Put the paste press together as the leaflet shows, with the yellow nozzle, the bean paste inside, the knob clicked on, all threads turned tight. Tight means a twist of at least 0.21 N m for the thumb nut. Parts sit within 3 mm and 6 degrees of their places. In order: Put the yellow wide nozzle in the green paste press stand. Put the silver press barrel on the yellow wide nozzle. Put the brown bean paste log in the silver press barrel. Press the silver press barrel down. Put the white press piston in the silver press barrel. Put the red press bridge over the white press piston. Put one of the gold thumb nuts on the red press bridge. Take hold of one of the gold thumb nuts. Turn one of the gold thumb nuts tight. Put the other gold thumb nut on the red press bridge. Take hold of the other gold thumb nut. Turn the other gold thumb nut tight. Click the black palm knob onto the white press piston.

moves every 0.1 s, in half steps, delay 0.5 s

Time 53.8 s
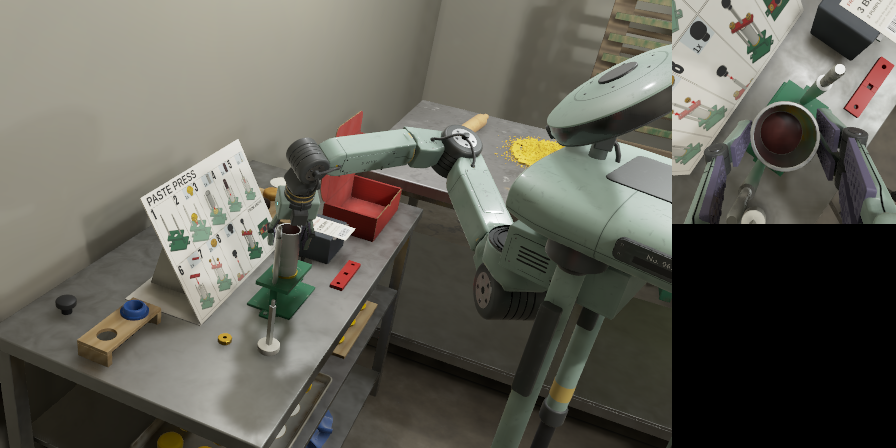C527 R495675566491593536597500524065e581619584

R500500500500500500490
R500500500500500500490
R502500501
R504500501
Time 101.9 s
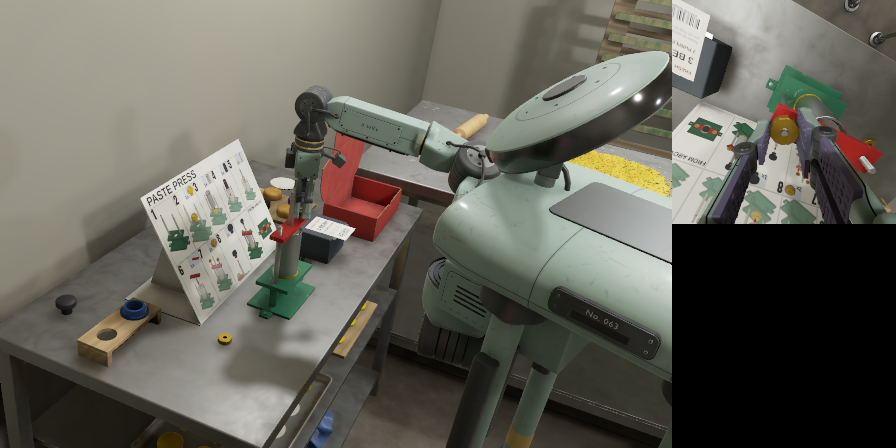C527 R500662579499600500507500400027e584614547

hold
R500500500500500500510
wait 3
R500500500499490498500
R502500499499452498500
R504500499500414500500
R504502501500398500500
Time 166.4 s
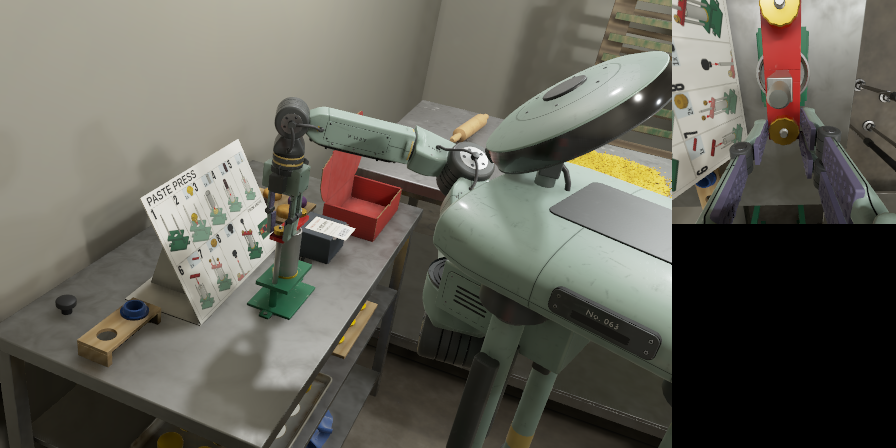C527 R490662554500600500592500460037e579616549

R489444487503494501500
R476438472508490504500
R458462452514486510500e471500503
R442496436520484517500e470518511
R440522437521484521500e479524513
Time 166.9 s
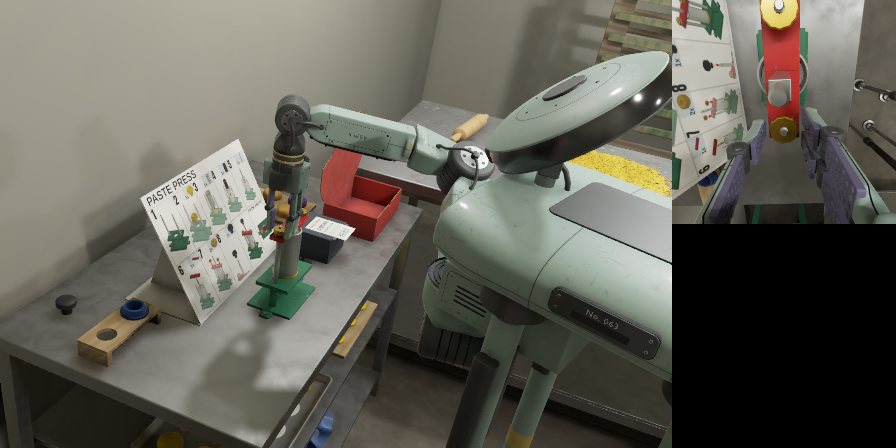C527 R490659554500600500592500460037e579615548

R442528436520482523525e476536518
R444528436517480526500e476540518
R442530436512478526500
R437534434509476522500
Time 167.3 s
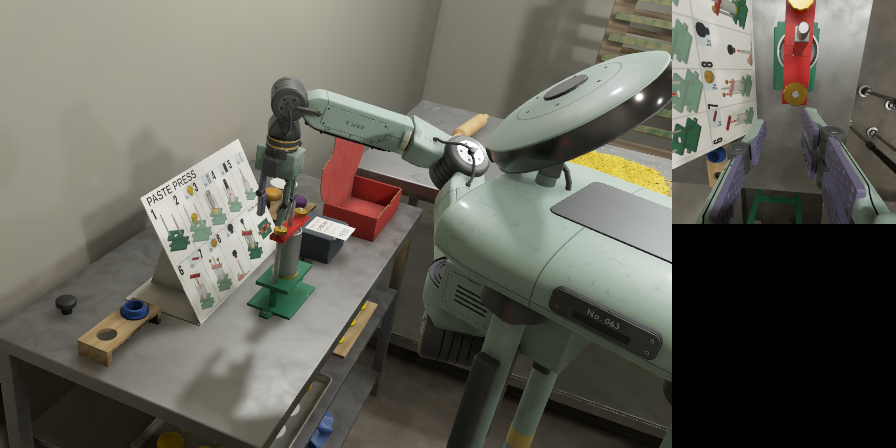C527 R482651545492599510595510469037e573614548

R430538430505474517500
R423540434503472510500
R419540444503472503500
R414542454504472501500
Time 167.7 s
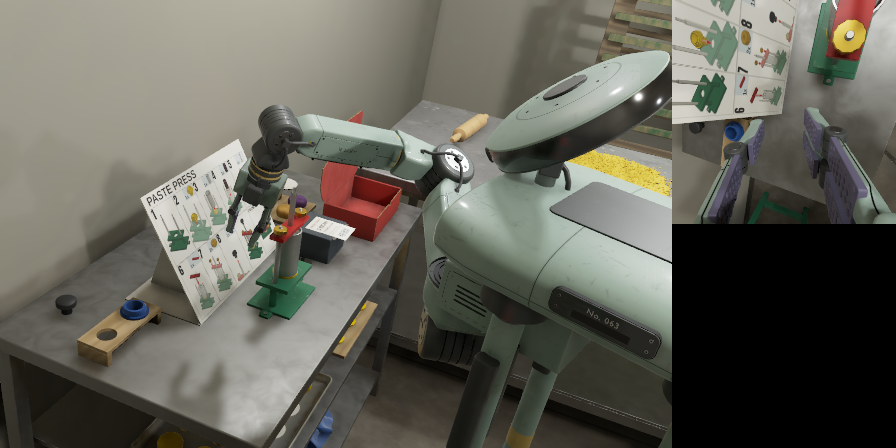C527 R470657532473594520594530485048e568620551

R410544465505474503500
R406544481507474502500
R401546493509474501500
R404542507511474501500
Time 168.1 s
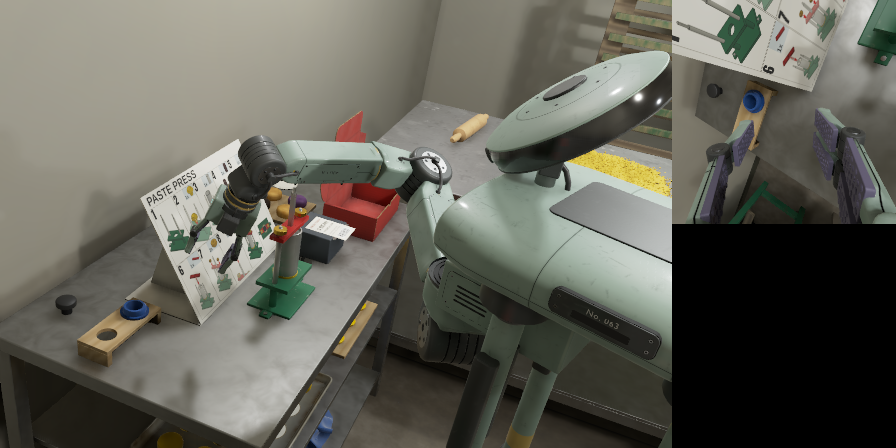C527 R453665518462591517593537506062e554623551

R403542518512474498500
R408540527517478493500
R410538534519482488500
R419532536521484485500
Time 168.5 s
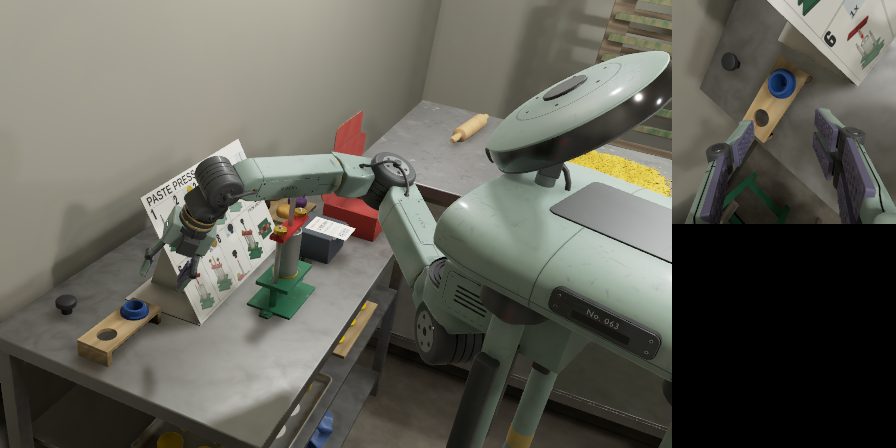C527 R433675513459590514590537525062e537628548

R424530538522486483500
R422532539523486480500
R418536540521488481500
R420538540519488488500
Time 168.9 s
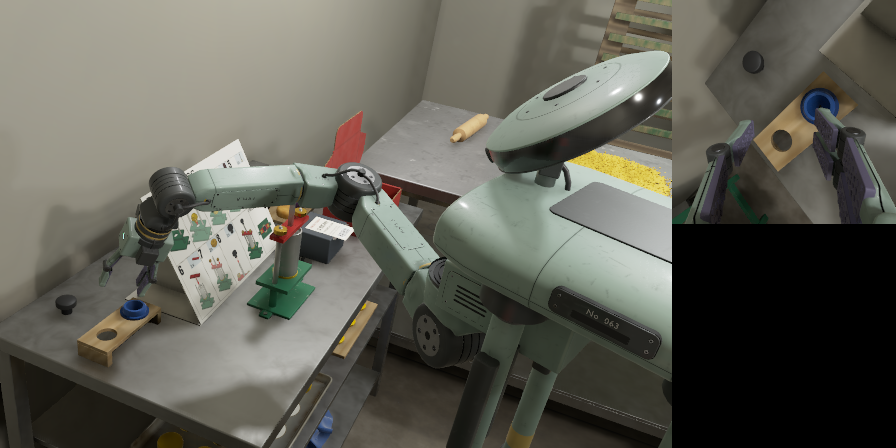C527 R413683517462591517586528544062e520633540

R423540537517488493500
R448536527512490498500
R468530518509494501500
R485518513
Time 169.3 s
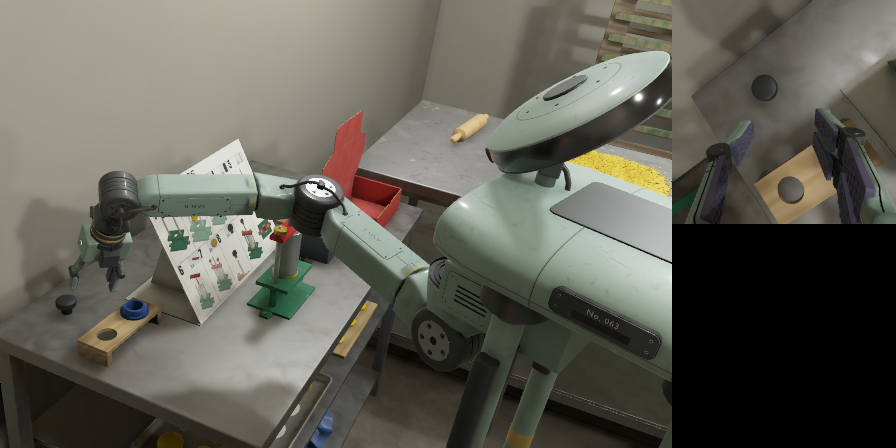C527 R396690525473593527583508555062e502637525

hold
hold
R501500502500500500500
hold
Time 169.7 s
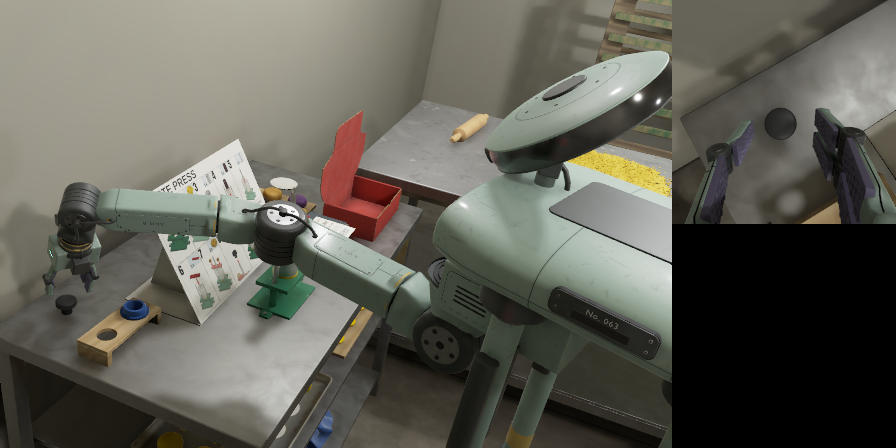C527 R384698530474591533579500562062e491644511

hold
R499518498
R496536495
R497544497
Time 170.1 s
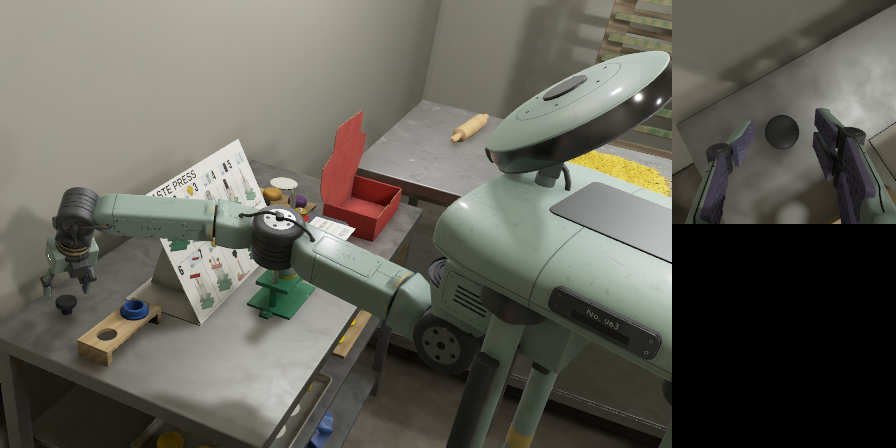C527 R384699531474591533579500562062e490644510

R499538498
R500524500
R500512500
hold
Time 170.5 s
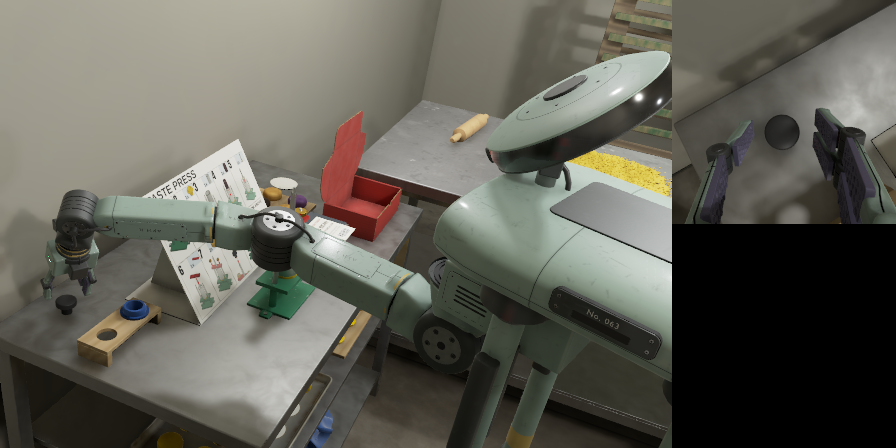C527 R384702530474591533579500562062e490646510

hold
hold
R500500500500500500460
R500500500500500500460
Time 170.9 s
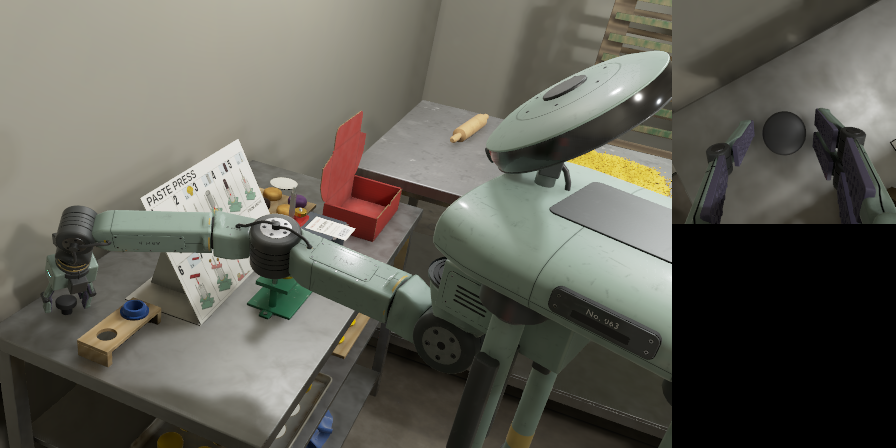C527 R383708530474591533579500562062e490649510

R500500500500500500460
R500500500500500500460
R500500500500500500460
R500500500500500500460
R500500500500500500490
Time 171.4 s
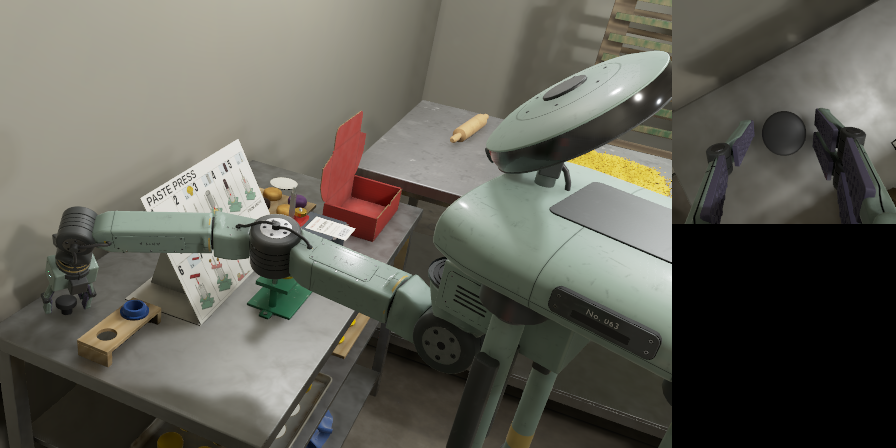C527 R383708530474591533579500562058e490649510

R500500500500500500490
R500500500500500500490
hold
hold
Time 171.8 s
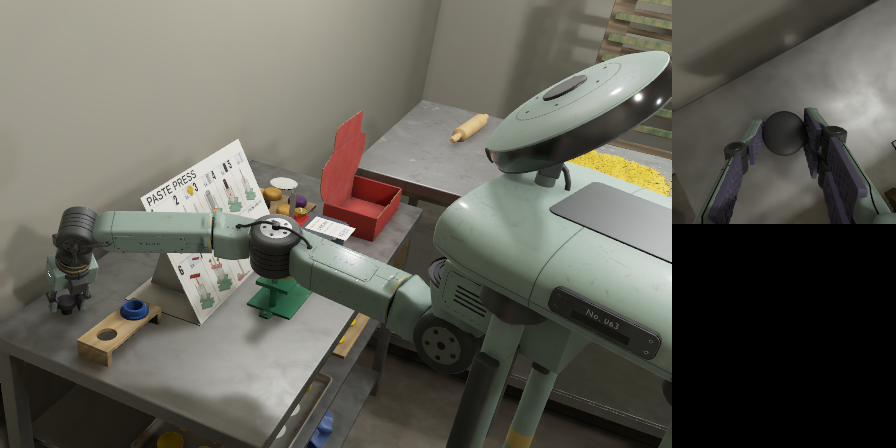C527 R383708530474591533579500562040e490649510

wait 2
R500482500
R506460498
R522438491
R543428484
R566430477
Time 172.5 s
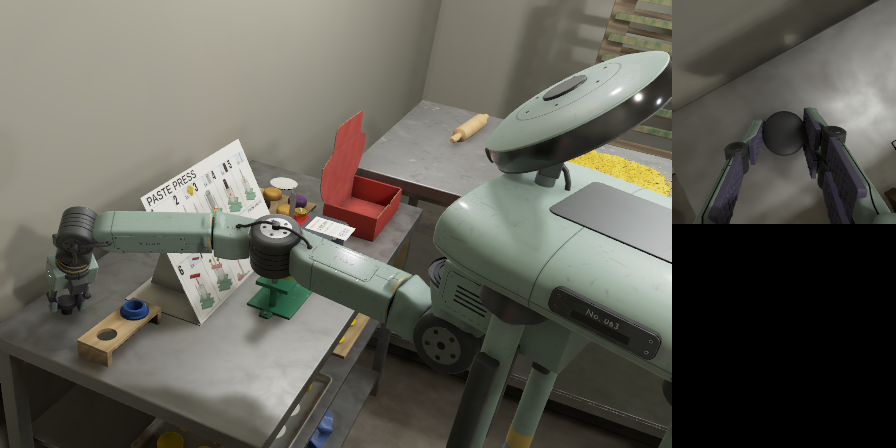C527 R383708530474591533579500562039e490649510

R583438472
R593448469
R595454468
R594456466
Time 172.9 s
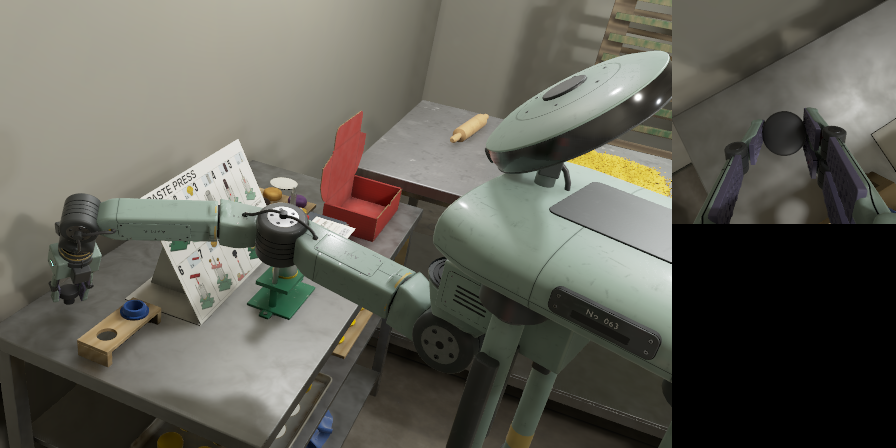C527 R388697528473590534579500562039e494641517

R596454466e563462539
R597452470e561470535
R597452476e560490538
R596452485e561492535
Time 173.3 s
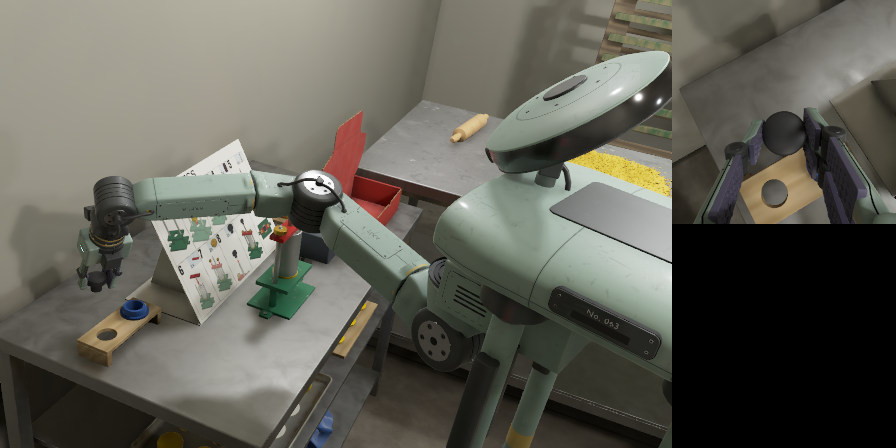C527 R407685522473590534579501562039e509630530

R598452492e568480531
R597450503e574476527
R598446513
R591448524
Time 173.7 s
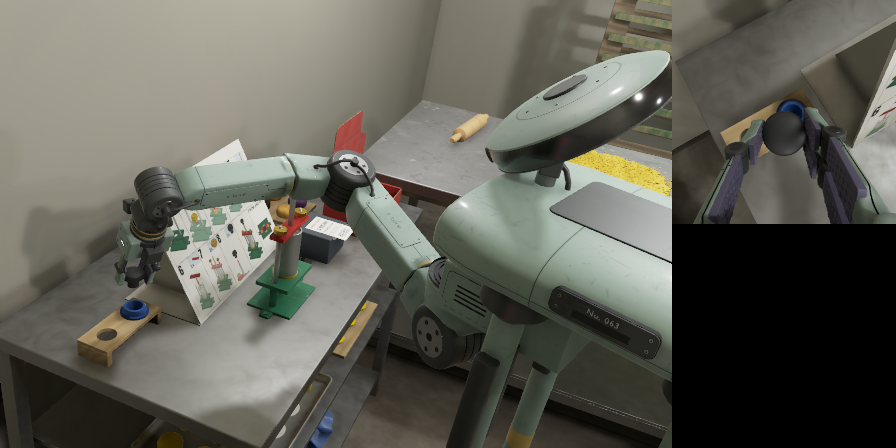C527 R428674515473590534578501562039e523623539

R590448535
R587448544
R584448553
R580450561
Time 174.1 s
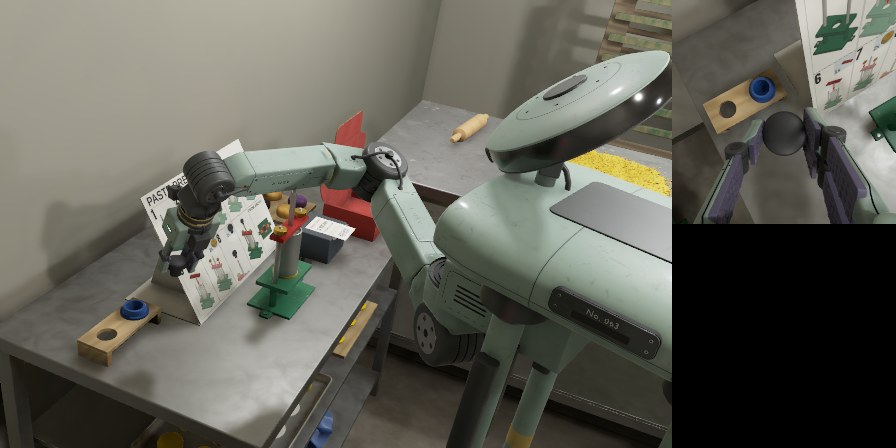C527 R448663515473590533579501562039e539619545

R573452567
R571452572
R569452575e585504496
R568454575
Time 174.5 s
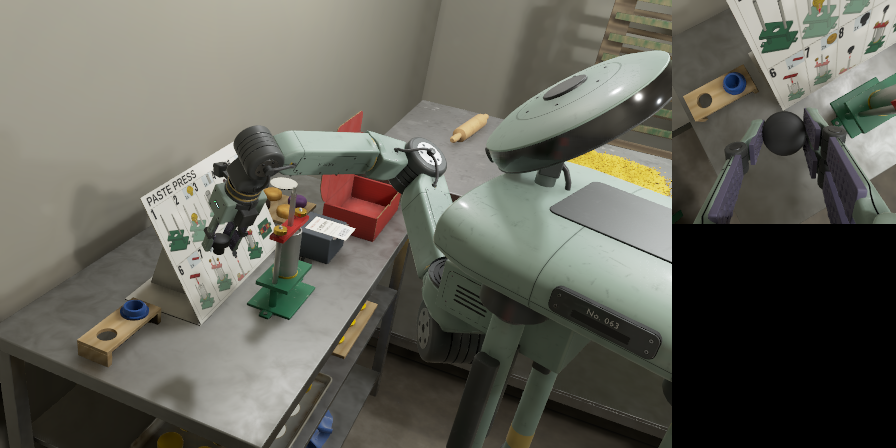C527 R467652524473590533579501562039e560616549

R568456575
R567460573
R561466567
R548484552
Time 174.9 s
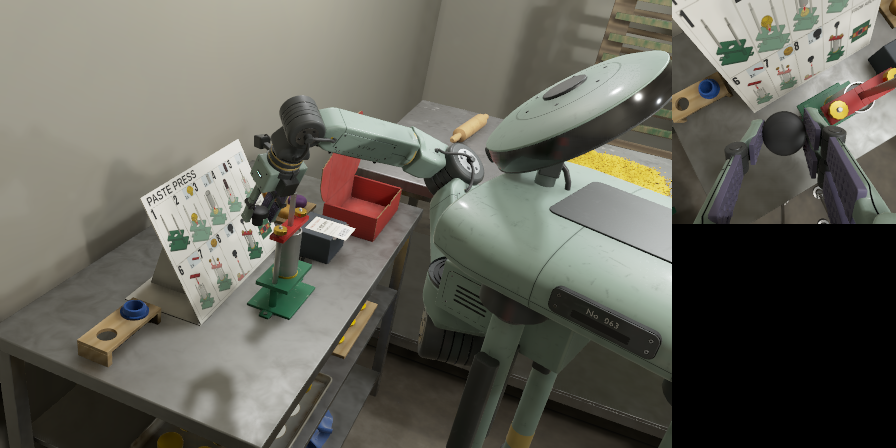C527 R483642539473591533579501562039e578618550

R529502533
R514504519
R504502505
hold
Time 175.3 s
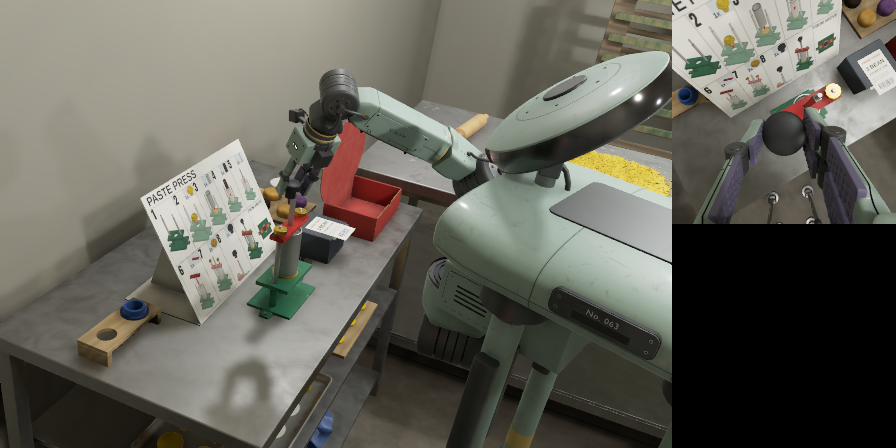C527 R497633555474591533579501562039e592620548

hold
R490500509
R483500520
R477502528
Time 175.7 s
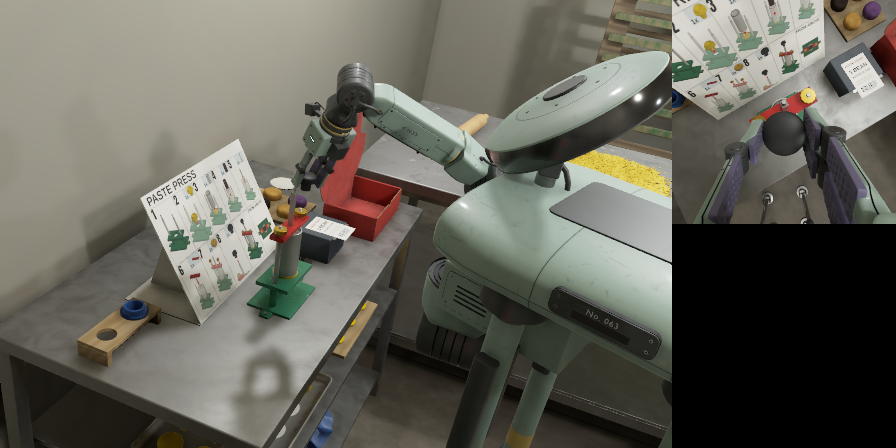C527 R501634559474591533579500562039e596622548

R474504531
R480510523
R489514512
R495514506
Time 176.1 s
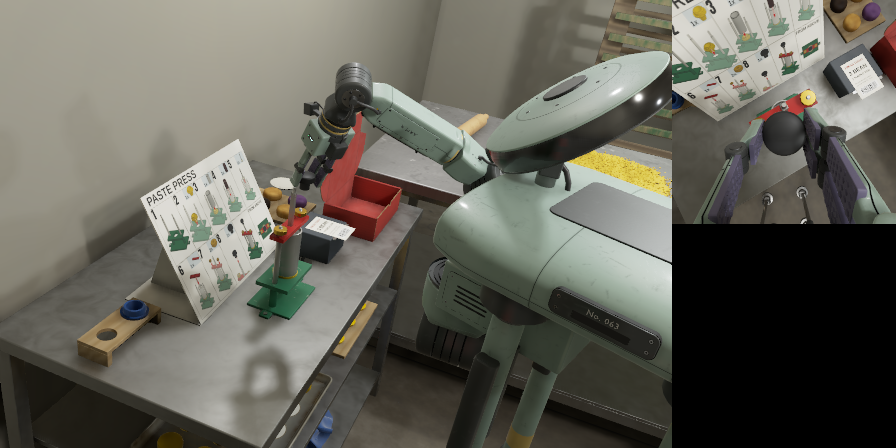C527 R500634561474591533579500562039e594622548

R499512503
R500510500
hold
R500502500
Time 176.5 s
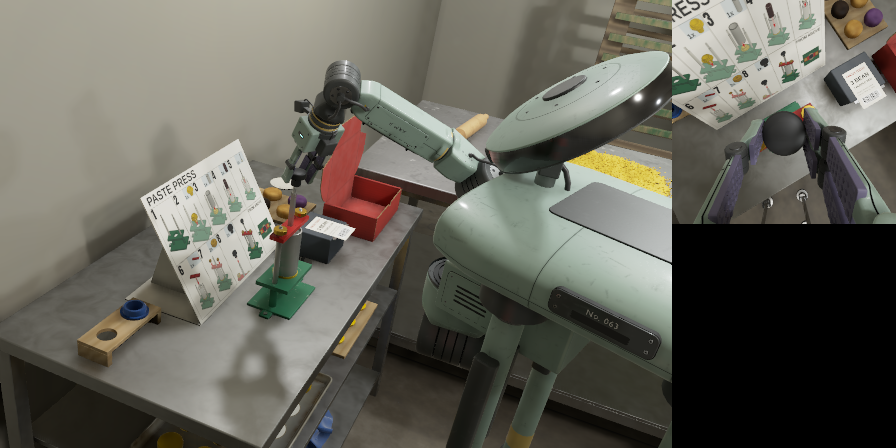C527 R495636566474591533579500562039e591622549

hold
hold
hold
R499494498
